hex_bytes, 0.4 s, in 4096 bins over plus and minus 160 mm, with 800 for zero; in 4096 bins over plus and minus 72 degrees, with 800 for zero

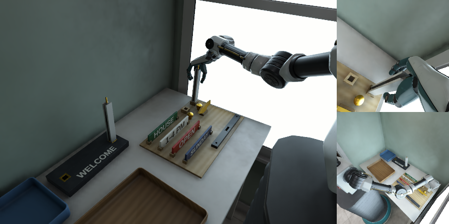R 157 540 1043, 0 100 0, -83 0 56, 44, tips 15 17 125, 24 76 126, 7 77 126, -10 40 66, -22 39 60. Base. Camera 698, 2 58 81, 100 -3 0

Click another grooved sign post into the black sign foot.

800800800800800800F4D81A8C68027D573E7F77E672C7F1800800800800800800800800800
